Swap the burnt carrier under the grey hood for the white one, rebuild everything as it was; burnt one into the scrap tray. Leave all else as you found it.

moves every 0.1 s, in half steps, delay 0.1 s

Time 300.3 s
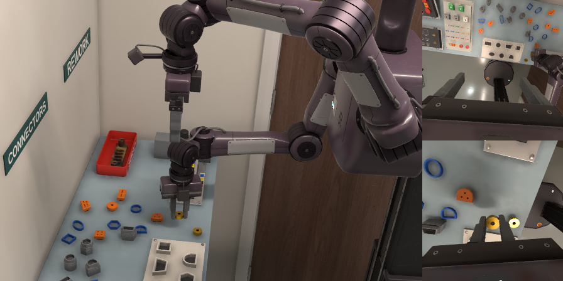C530 R497772607500600500598500519024e582715623 L492657532500600500502500600110e559584492

R510456559500528500500
R512464584500530500500
R513476597500530500500
R514484598500530500500
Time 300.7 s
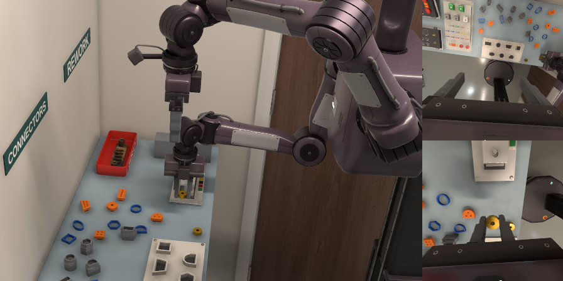C530 R499763624500600500600500494024e586715619 L492657532500600500502500600110e559584492

R514492598500530500500
R515500596502530499500
R512506580502530499500
R509510557500528500500
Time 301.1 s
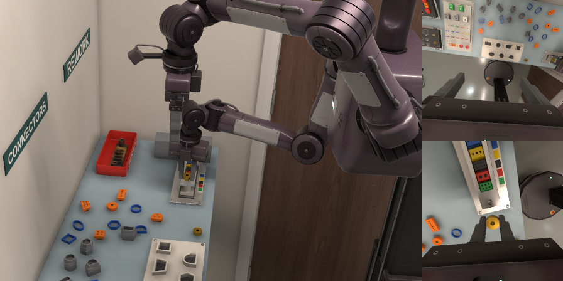C530 R501763643500600500596500473024e586716621 L492657532500600500502500600110e559584492

R504506529500518500500
R501500508
hold
hold
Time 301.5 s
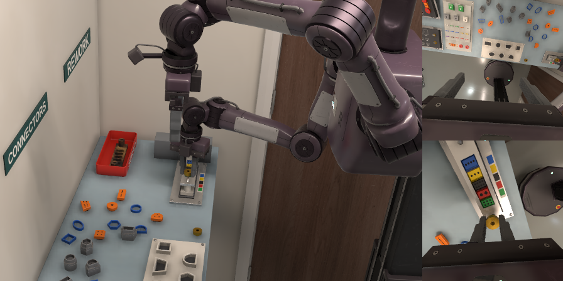C530 R502764649500600500593500463024e586716624 L492657532500600500502500600110e559584492

R504498498
hold
R504502498
R501506497
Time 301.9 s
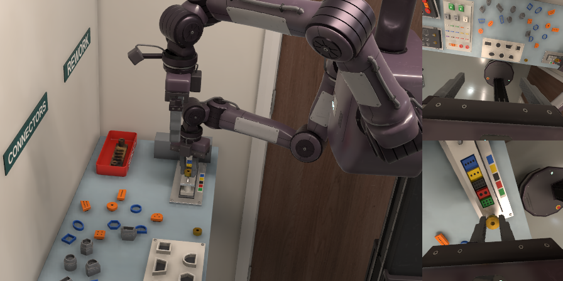C530 R502764648500600500593500463024e586716624 L492657532500600500502500600110e559584492

R501506497
R502506499
R504506498
R504506498
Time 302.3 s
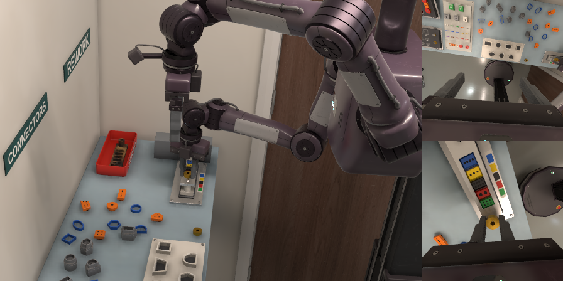C530 R502766648500600500593500463024e586716625 L492657532500600500502500600110e559584492

hold
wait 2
R502498499
R502500499
R502504499501500502500
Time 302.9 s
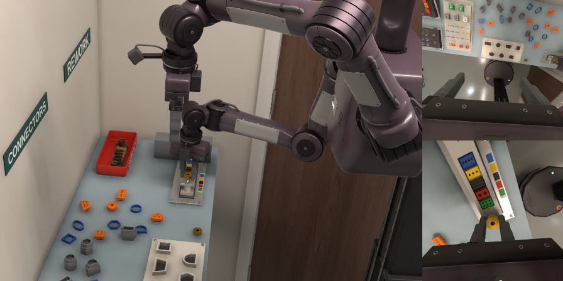C530 R502767648500600500593500463024e587716625 L492657532500600500502500600110e559584492

R502510499501506502500
R504508500499544503500
R502500499499586503500
R502500499499604503500
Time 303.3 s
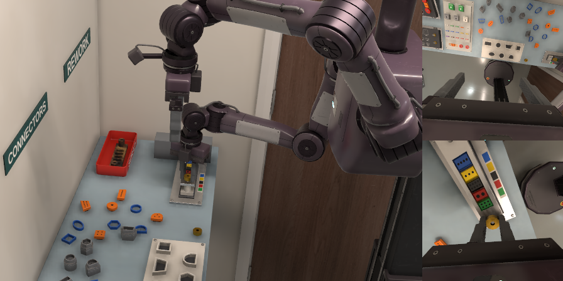C530 R502768648499600500582501443024e589716626 L492657532500600500502500600110e559584492

R502500499498606505500
R502500499498606505500
R502500499499606503500
R503500501499606503500
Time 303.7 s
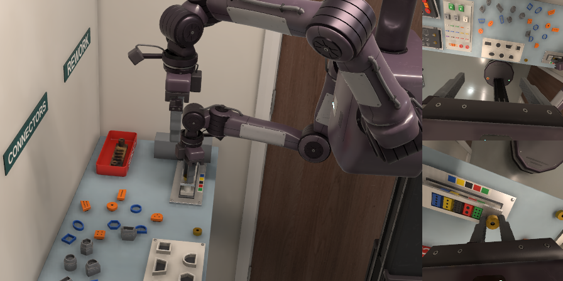C530 R502769648497600500524501403024e592717626 L492657532500600500502500600110e559584492

R503500501497606503500
R503500501496606502500
R503500501496606500500
R503500501496606500500
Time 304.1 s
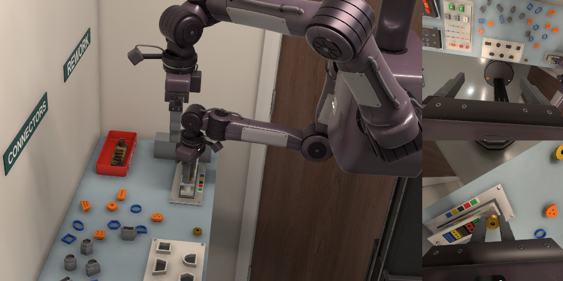C530 R502769648497600502446500416024e593717628 L492657532500600500502500600110e559584492

R502500499496606500500
R503500501495606498500
R503500501495606498500
R503500501497606499500
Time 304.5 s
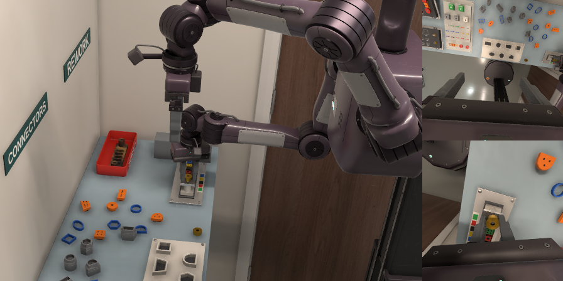C530 R502769648499600501400499492024e589716630 L492657532500600500502500600110e559584492

R503500501500606500500
R503500501498606501500
R503500501498606501500
R503500501500606500500
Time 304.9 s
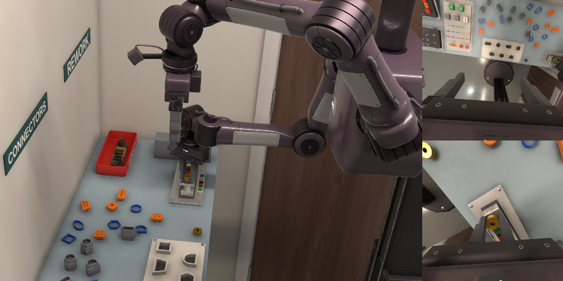C530 R502769648500600500419500559024e586715631 L492657532500600500502500600110e559584492

R503500501500606500500
R503500501500606500500e480494498
R503500501500606500500e491498495
R503500501500606500500e493500494
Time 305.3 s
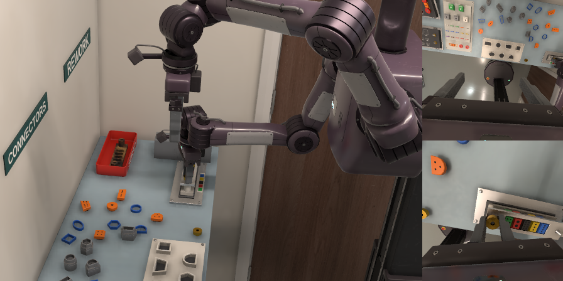C530 R502769648500600500488500599024e582714632 L492657532500600500502500600110e559584492

R504500500500598500512
R504500500500560500500
R504500500500522500500e498500494
hold
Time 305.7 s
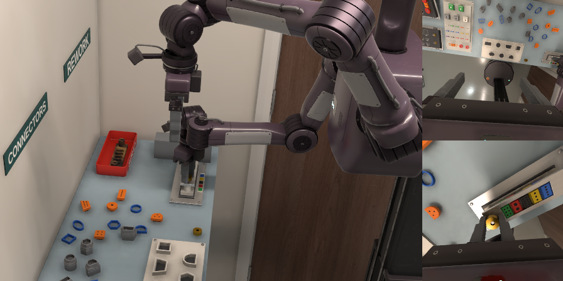C530 R502769648500600500552500586024e580714633 L492657532500600500502500600110e559584492

hold
hold
R499498498498490501500
R499498498500452500500
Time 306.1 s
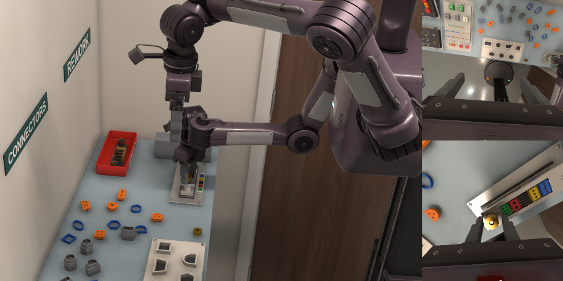C530 R502769648500600500554500584036e581714632 L492657532500600500502500600110e559584492

R502498499500412500500
R504498500500396500500
R504496498500392500500
R504498498500392500500
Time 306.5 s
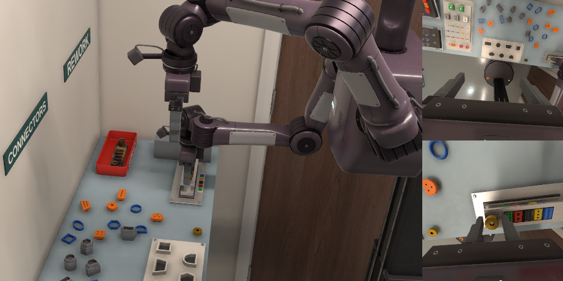C530 R502769648500600500500500600036e584715632 L492657532500600500502500600110e559584492

R502498499498392501500
R502498499498394501500
R500498500501394502500
R502498499501392502500
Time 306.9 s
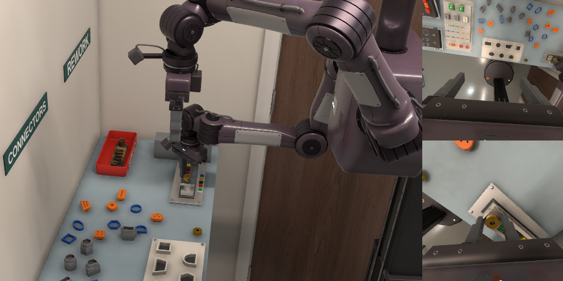C530 R502769648500600500420500560036e589716630 L492657532500600500502500600110e559584492

R504500498500392500500
R502498499500392500500
R502498499500392500500
R502498499501392502500
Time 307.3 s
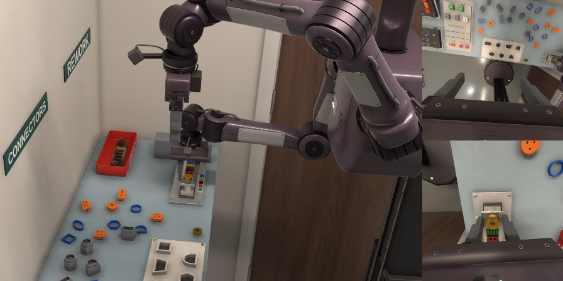C530 R502769648500600500400500491036e591717629 L492657532500600500502500600110e559584492

R502498499501392502500
R502498499502394504500
R502498499502394504500
R503500501501392502500
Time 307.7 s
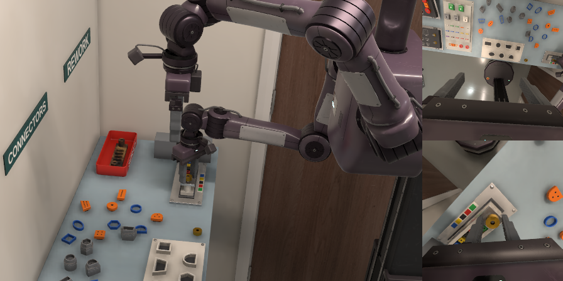C530 R502769648498600501439499420036e592717627 L492657532500600500502500600110e559584492

R502498499501392502500
R501498497503392501500
R502498499503392501500
R503498501502392499500
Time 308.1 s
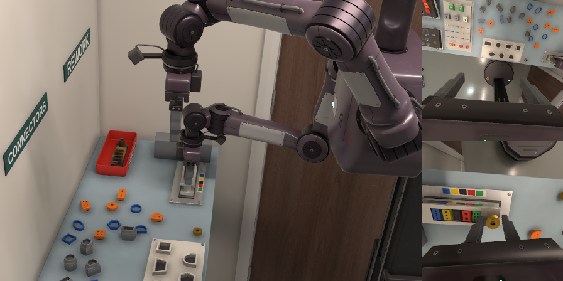C530 R502769648497600500518500402036e590717626 L492657532500600500502500600110e559584492

R502498499502392499500
R502498499504394498500
R504498498504394498500e463492509
R504498500503392497500
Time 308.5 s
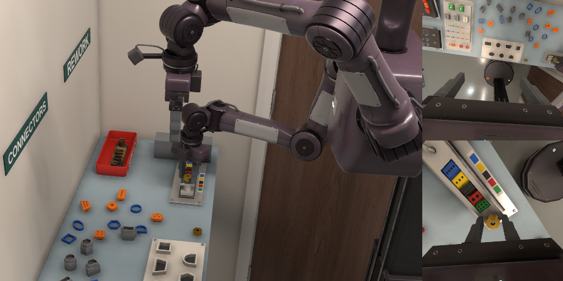C530 R502769648498600499590501456036e584715626 L492657532500600500502500600110e559584492

R502498499501392497500e473492507
R502498499502392499500e488496507
R504498498500392500500e496498506
R504498498500392500500e495498504
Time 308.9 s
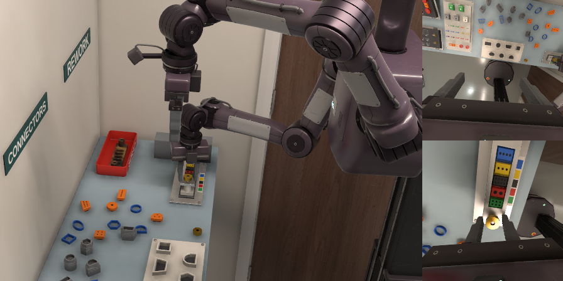C530 R502769648500600500593500537036e580714627 L492657532500600500502500600110e559584492

R504498498500394500500e495498504
R502498499500392500500e495498504
R502496499500392500500e498498505
R502498499500392500500e498498505
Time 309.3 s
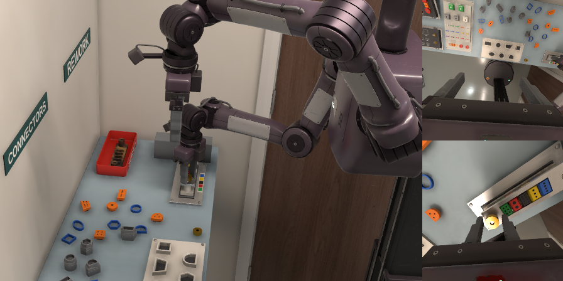C530 R502769648500600500545500589036e580714627 L492657532500600500502500600110e559584492

R502498499500400500464
R502498499500438500500
R502496499500478500500
hold
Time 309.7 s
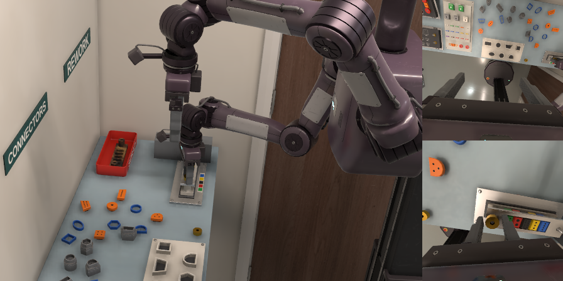C530 R502769648500600500479500598036e579714627 L492657532500600500502500600110e559584492

hold
R503498501
hold
hold
R503498501501546502500
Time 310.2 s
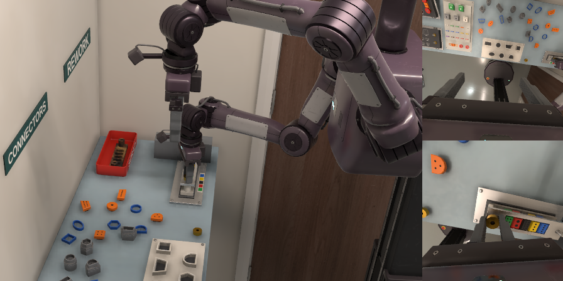C530 R502769648500600500477500597024e579714627 L492657532500600500502500600110e559584492

R503498501501592502500
R503498501500608500500
R503498501500610500500
R503498501500608500500
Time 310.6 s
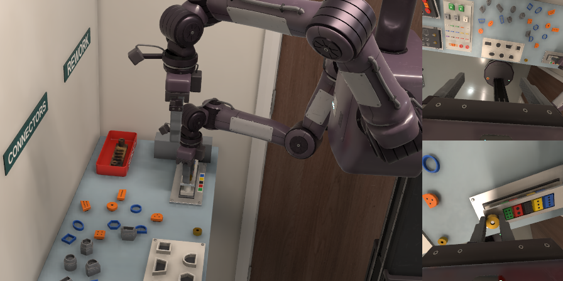C530 R502769648500600500542500591024e582715626 L492657532500600500502500600110e559584492

R503498501500608500500
R503498501500608500500
R503498501500608500500
R503498501500608500500
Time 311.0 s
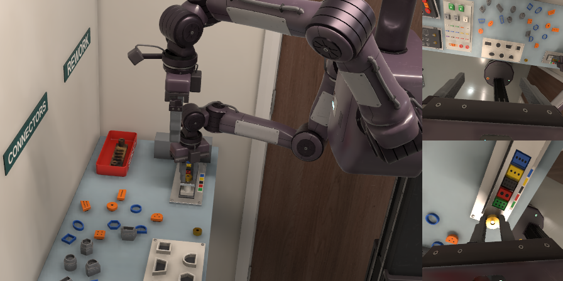C530 R502769648500600500595500531024e587716626 L492657532500600500502500600110e559584492

R503498501500608500500
R503498501500608500500
R503498501500608500500
R503498501501608502500
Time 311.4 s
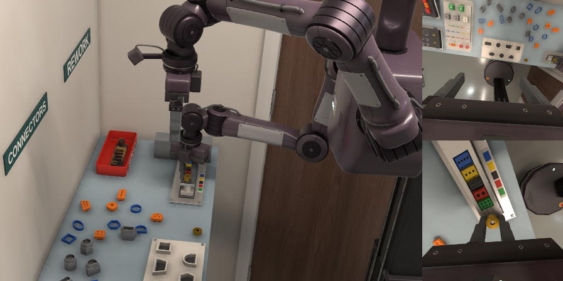C530 R502769648500600500581500441024e590717627 L492657532500600500502500600110e559584492

R503498501501608502500
R503498501500608504500
R503498501500606504500
R503498501502608504500
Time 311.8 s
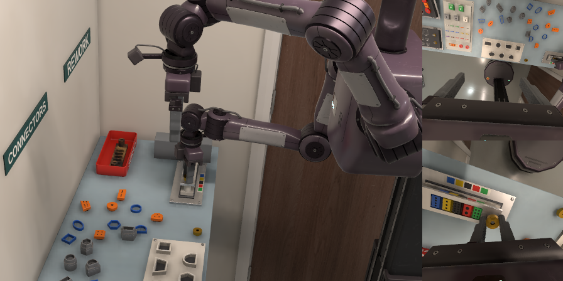C530 R502769648498600500521500402024e592717627 L492657532500600500502500600110e559584492

R503498501501608502500
R503498501499608503500
R503498501499608503500e479496511
R503498501499608503500
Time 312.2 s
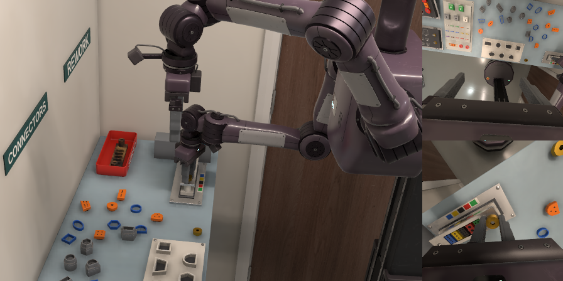C530 R502769648498600502442500418024e591717629 L492657532500600500502500600110e559584492

R503498501499608503500
R503498501498608501500
R503498501496608502500
R503498501496608502500
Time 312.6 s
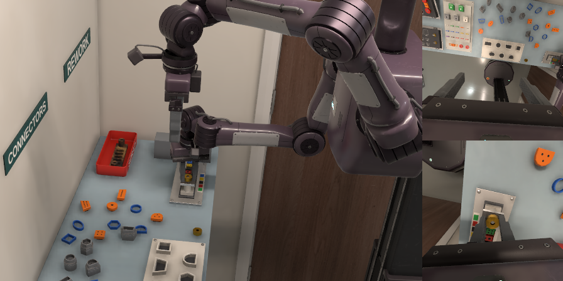C530 R502769648500600502401500488024e586716632 L492657532500600500502500600110e559584492

R503498501496608502500
R503498501496608502500e482494494
R503498501498608501500e492498492
R503498501498608501500e495498493
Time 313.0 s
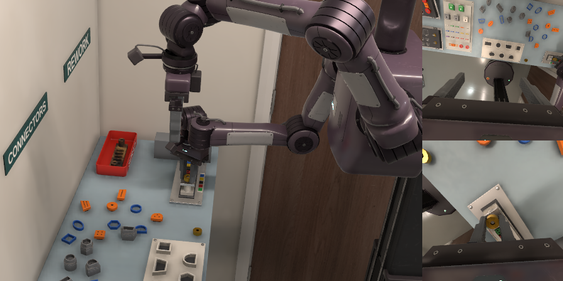C530 R502769648500600500424500565024e582714633 L492657532500600500502500600110e559584492

R503498501500608500500e494500496
R503498501500608500500e495500498
R503498501500608500500e496500495
R503498501500608500500
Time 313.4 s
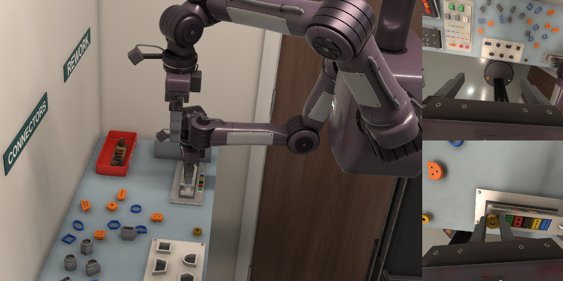C530 R502769648500600500497500600024e582714632 L492657532500600500502500600110e559584492

R503498501500602500512e490498498
R503498501500562500500
R503498501501520502500
hold
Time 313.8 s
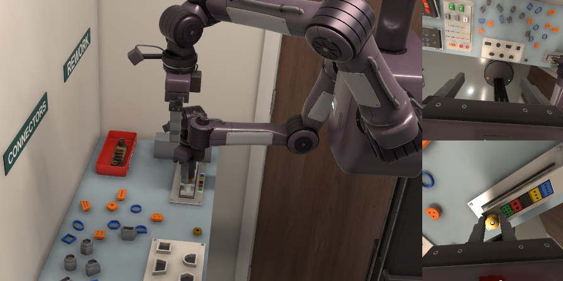C530 R502769648500600500553500585035e581714632 L492657532500600500502500600110e559584492

R504498498500492500500
R503498497500452500500
R501498497500412500500
R502498499500396500500
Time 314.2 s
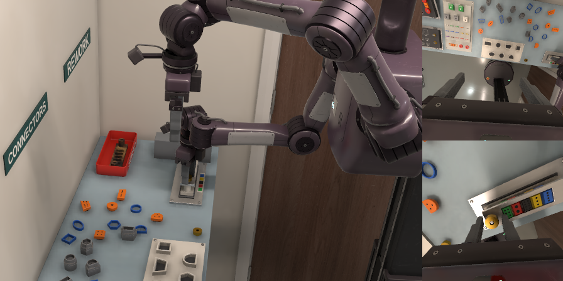C530 R502769648500600500531500595036e582715632 L492657532500600500502500600110e559584492

R502498499500392500500
R504498498500392500500
R502498499500392500500
R502500499500392500500
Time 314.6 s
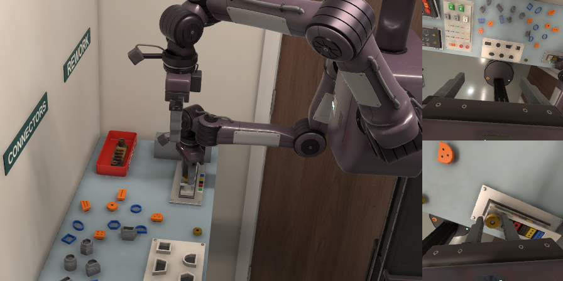C530 R502769648500600500451500587036e587716631 L492657532500600500502500600110e559584492

R502498499498392501500
R502498499498394501500
R502498499501394502500
R503498501501392502500
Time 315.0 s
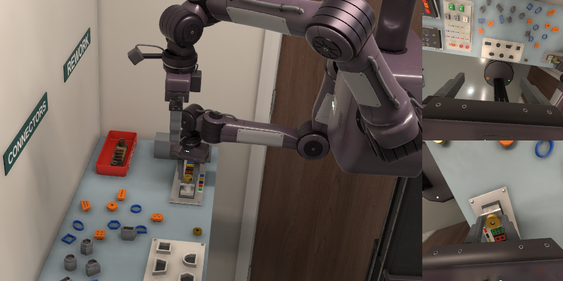C530 R502769648500600500402500522036e590716629 L492657532500600500502500600110e559584492

R503498501500392500500
R502500499501392502500
R501500497501392502500
R504498498501392502500
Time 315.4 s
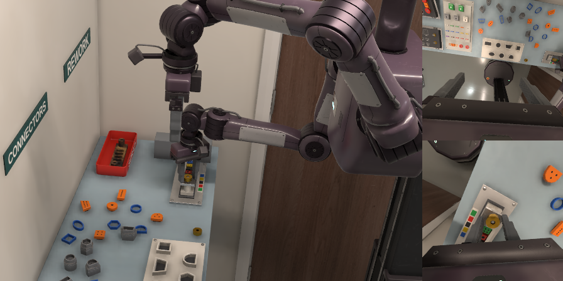C530 R502769648499600500418499443036e591717628 L492657532500600500502500600110e559584492

R502498499502392504500
R502498499502394504500
R502498499503394501500
R502498499503392501500
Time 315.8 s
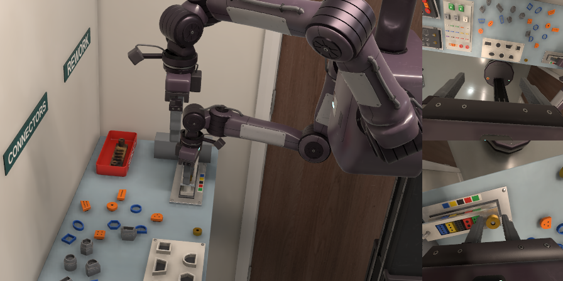C530 R502769648497600500487499401036e591717626 L492657532500600500502500600110e559584492

R502498499503392501500
R502498499502394499500
R502498499502392499500
R502498499502392499500
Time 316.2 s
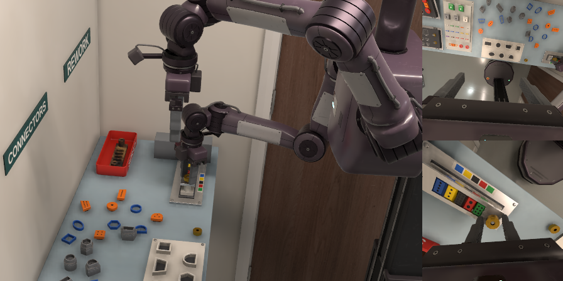C530 R502769648497600499564501423036e588716626 L492657532500600500502500600110e559584492

R502498499503392497500e461490510
R503498501503392497500
R503498501502392499500
R504498498502394499500e486496508
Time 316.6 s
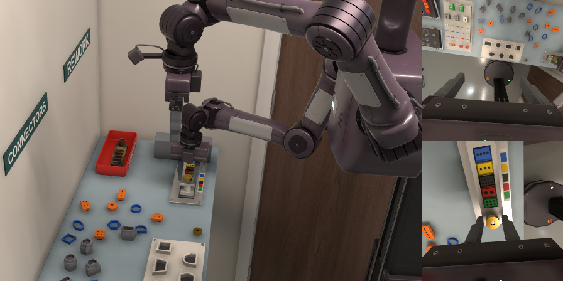C530 R502769648499600500600501497036e582715627 L492657532500600500502500600110e559584492

R504498498500394500500e497498503
R504498498500392500500e497498503
R504498498500392500500e496498506
R502498499500392500500e498500505
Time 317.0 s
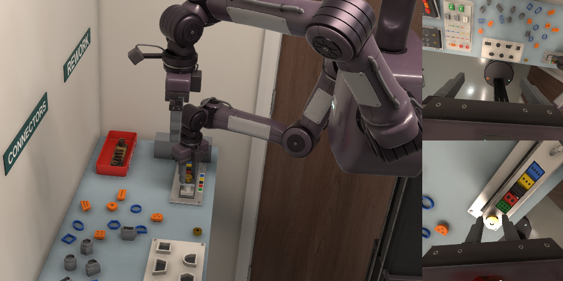C530 R502769648500600500570500571036e580714627 L492657532500600500502500600110e559584492

R502498499500392500500e498500505
R502498499500392500500e495498504
R502498499500400500464
R502498499500436500500
